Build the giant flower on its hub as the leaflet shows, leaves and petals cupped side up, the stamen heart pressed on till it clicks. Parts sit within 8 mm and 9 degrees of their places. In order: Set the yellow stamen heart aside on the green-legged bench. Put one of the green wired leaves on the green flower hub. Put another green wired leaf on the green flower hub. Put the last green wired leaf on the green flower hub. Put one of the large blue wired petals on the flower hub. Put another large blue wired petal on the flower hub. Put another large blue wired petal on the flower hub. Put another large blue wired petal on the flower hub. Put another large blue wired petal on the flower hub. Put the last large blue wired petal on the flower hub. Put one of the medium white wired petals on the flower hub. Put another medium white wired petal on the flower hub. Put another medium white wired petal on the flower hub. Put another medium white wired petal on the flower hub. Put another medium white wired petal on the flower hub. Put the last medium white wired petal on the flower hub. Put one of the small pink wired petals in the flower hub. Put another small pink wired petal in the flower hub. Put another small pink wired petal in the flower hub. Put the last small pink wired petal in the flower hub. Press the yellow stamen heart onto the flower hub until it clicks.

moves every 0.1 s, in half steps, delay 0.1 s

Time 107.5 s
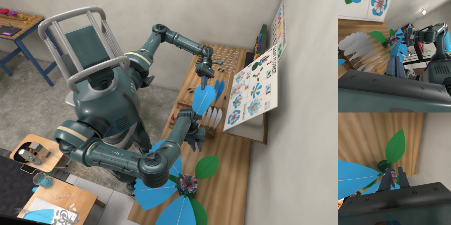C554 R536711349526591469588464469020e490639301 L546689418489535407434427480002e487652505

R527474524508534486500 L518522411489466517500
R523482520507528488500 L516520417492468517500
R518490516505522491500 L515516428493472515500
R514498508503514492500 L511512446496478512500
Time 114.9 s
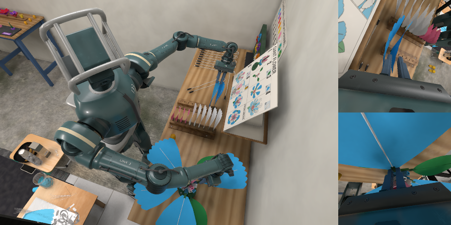C554 R537743318464593493518499402009e489669300 L576715460475586456403479514017e515655488

R491504498 L498510496
R491504498 L496510495
R490504500 L498506496
R491504498
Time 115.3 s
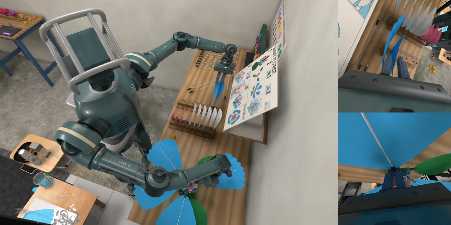C554 R535744318463593493518499402009e488669298 L576717460475586456403479514017e515655489

R491504498
R490504497 L500502500
R491502498
L500500500
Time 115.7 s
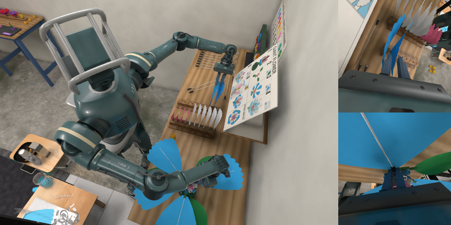C554 R533745317464593493518499402009e487669296 L576717459475586456403479514017e515655489

hold
hold
hold
R500500500500500500500
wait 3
R498500499500500500510 L500500500502502501483
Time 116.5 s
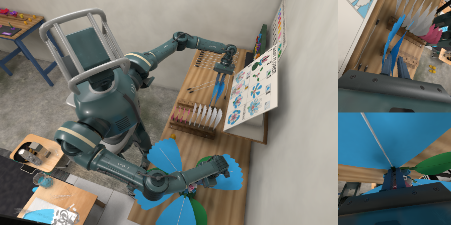C554 R533745317464593493517499402009e487669296 L576717459475586456403479514017e515655489

R498500499500500500507
L500500500500500500500
hold
hold
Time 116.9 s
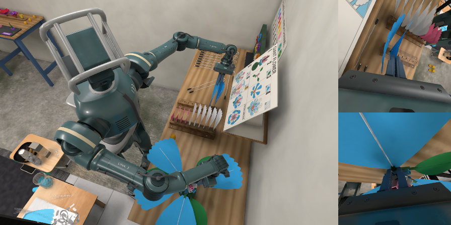C554 R533745318464593493518499402015e487669296 L576717460475586457403479514002e515655488

L500492500
L497482500500500497500
L494468501
L492464501498498496500
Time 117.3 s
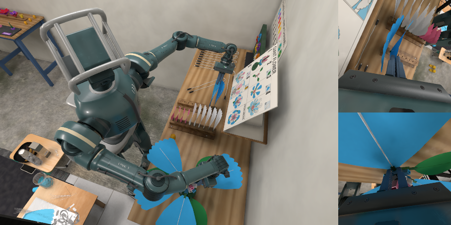C554 R533745317464593493517499402015e487669296 L575714460476587457403480514002e514654490

L488460503
L483454502
L462444501498494509500
R498498499 L437436497497488520500
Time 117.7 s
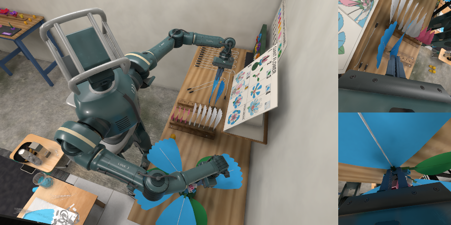C554 R533745317464593493517499402016e487669296 L570703460476586455403479512002e508653494

R500492500 L424436487494484528500
R500482500 L423436476491480531500
R503464502 L435442460490480533500
R507446508498500499504 L452448448487482530500
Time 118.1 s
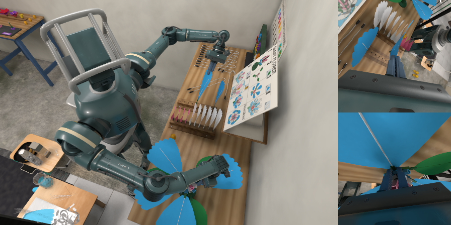C554 R534744318464593493518500402016e487668295 L555690455465577447409458500002e500653499

R506424525497496490500 L469456436486484527500
R506410548496494482500 L482466425486486525500
R502414562497494475500 L495478408487484523500
R502410572496492469500 L507488392489482521500
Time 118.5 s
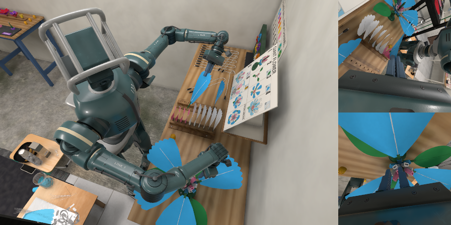C554 R535726327477597490521495402020e487657292 L550682438458564435419441494002e502652498

R496412580496490466500 L513496384490482520500
R494422586496488466500 L516502384491480518500
R493440588495486471500 L523508381493478515500
R495454592492486474500 L528512378495476514500
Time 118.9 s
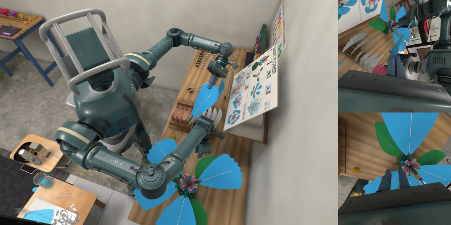C554 R534709346503599485527485405020e488645295 L553682412460553426430430487002e511653492

R496472580490488477500e510482536 L528512388497478510500e542492465
R497488566491490483500e516482555 L524508407497480508500e536490467
R500504543493492490500 L518506433496484505500
R504512521496496495500 L510506460498490503500
